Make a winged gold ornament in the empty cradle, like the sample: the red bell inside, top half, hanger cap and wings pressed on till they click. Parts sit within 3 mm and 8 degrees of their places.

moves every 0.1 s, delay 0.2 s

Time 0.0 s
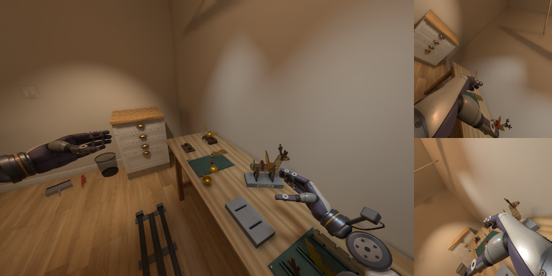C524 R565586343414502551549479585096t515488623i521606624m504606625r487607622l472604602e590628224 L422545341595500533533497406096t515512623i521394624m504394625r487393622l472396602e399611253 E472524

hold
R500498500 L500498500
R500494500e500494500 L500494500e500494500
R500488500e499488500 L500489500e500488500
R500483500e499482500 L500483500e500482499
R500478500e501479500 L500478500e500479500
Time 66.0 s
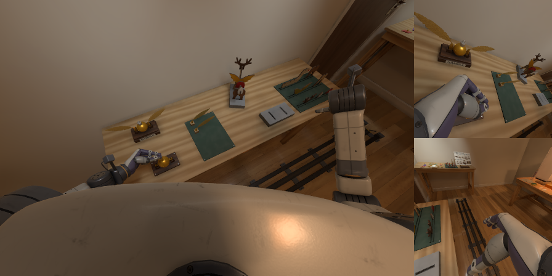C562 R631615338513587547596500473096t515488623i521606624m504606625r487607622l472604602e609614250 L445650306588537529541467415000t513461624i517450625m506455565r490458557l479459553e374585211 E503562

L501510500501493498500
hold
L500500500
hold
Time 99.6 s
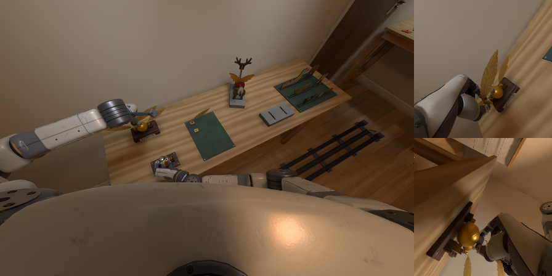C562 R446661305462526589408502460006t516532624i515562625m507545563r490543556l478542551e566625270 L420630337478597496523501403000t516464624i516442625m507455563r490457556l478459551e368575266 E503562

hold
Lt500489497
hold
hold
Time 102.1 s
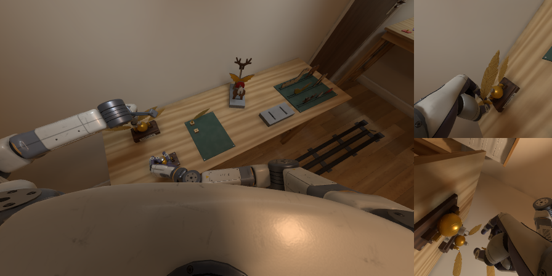C562 R446648305462526589408502460022t515521624i515573626m507543574r490540566l478539559e567621278 L420630337478597496523501403000t516464624i516442625m507455562r490457556l478459551e368575267 E503562

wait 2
R511498502
R523497504500501500500
R536496507500502500500
R544495508500503500500e540491497 L502501499
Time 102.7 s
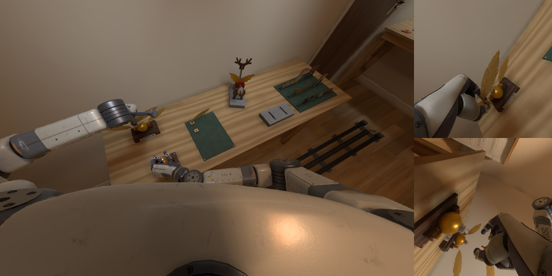C562 R449648305462526589408502460022t515521624i515573626m507543574r490540566l478539559e569620278 L420630337478597496523501403000t516464624i516442625m507455562r490457556l478459551e369575267 E503562

R550494509500504500500e545488494 L509505493
R551494509500505500500e545487490 L518511485
R551494509501505500500e544487486 L529515477
R552494509501506500500e544485484 L536518471
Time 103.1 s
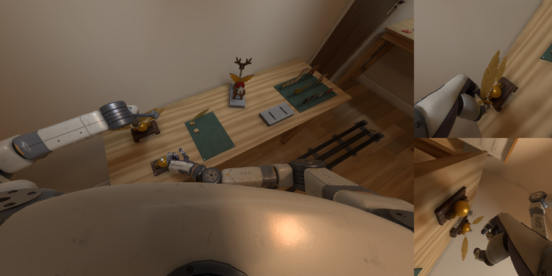C562 R467646308466527590407502464022t515521624i515573626m507543574r490540566l478539559e585617277 L422632335478597496523501403000t516464624i516442625m507455562r490457556l478459551e369576267 E503562

R552494509500506500500 L541520467500499500500
R552494509500506500500 L542520467
R551494509500506500500 L541522467e527536507
R551494509500506500500 L539525469e528534505
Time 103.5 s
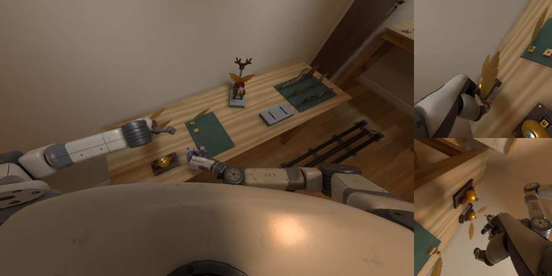C562 R489643312473526593404502472022t515521624i515573626m507543574r490540566l478539559e603610270 L437639323478597496524501403000t516464624i516442625m507455562r490457556l478459551e375587269 E503562

R552494510500506500500 L532532474e525531499
R551494510501505500500 L523537482500500499500e519525494
R550494509501504500500 L511535490e510515493
R547495509500504500500 L504528496
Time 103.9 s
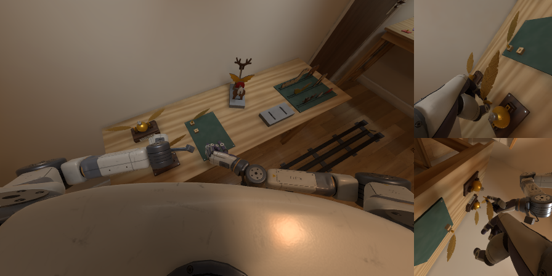C562 R511641316481526594402502479022t515521624i515573626m507543574r490540566l478539559e618601261 L452651312478597496524501403000t516464624i516442625m507455562r490457556l478459551e386602271 E503562

R539495507500503500500 L500515500
R530496505e514480488
R516498503500501500500
R506500502
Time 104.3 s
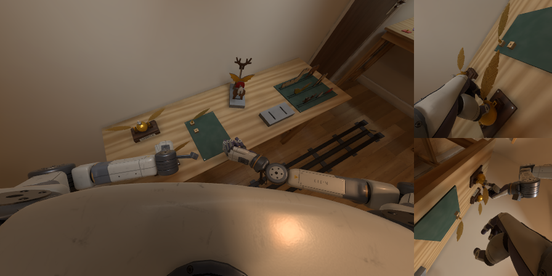C562 R529638319485526595401502484022t515521624i515573626m507543574r490540566l478539559e629590251 L454660310479598496524501403000t516464624i516442625m507455562r490457556l478459551e389606269 E503562

L499500500
hold
hold
hold
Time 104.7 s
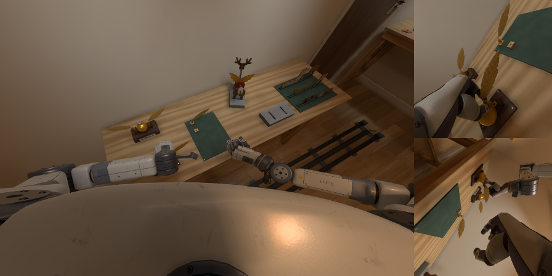C562 R532638320485526595401502484022t515521624i515573626m507543574r490540566l478539559e631587250 L454660310479598496524501403000t516464624i516442625m507455562r490457556l478459551e389606268 E503562

L500501500
L500502500
L500503500
L500504500501500500500
L500505500
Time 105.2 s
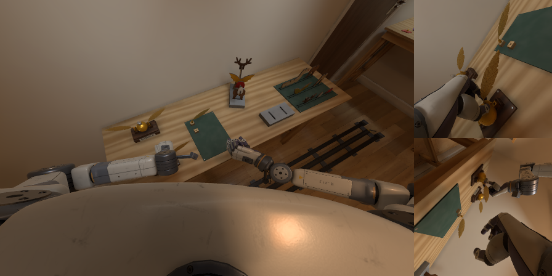C562 R532638320486526595401502484022t515521624i515573626m507543574r490540566l478539559e631587250 L454660310479598496524501403000t516464624i516442625m507455562r490457556l478459551e389606268 E503562

L500505500
L500505500
L500505500
L500505500
